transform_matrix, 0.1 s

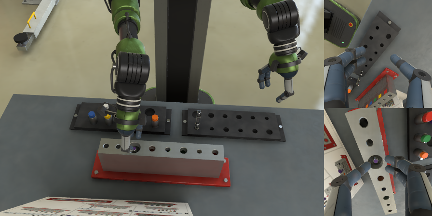R 630 -126 148, -4 0 -100, -99 15 4, 28, tips 0 -23 146, 12 22 147, -12 22 147. L 442 292 187, 0 0 -100, 87 49 0, 50, tips 0 34 146, 12 -33 147, -12 -33 147. Base. Camera 1093 -9 861, -64 -4 -77, -7 100 0
right matrix: -0.152 -0.987 -0.044 0.630 -0.988 0.152 0.003 -0.126 0.003 0.044 -0.999 0.148; gripper: 0.028; thumb: 0.000 -0.023 0.146; index: 0.012 0.022 0.147; middle: -0.012 0.022 0.147
left matrix: -0.491 0.871 0.002 0.442 0.871 0.491 -0.003 0.292 -0.004 0.001 -1.000 0.187; gripper: 0.050; thumb: 0.000 0.034 0.146; index: 0.012 -0.033 0.147; middle: -0.012 -0.033 0.147
base: 0.000 0.000 0.000

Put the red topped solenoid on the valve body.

right matrix: -0.204 -0.977 -0.058 0.578 -0.979 0.204 0.009 -0.146 0.003 0.059 -0.998 0.151; gripper: 0.031; thumb: 0.000 -0.024 0.146; index: 0.012 0.023 0.147; middle: -0.012 0.023 0.147
left matrix: -0.490 0.872 0.002 0.442 0.872 0.490 -0.004 0.292 -0.004 -0.001 -1.000 0.187; index: 0.012 -0.033 0.146
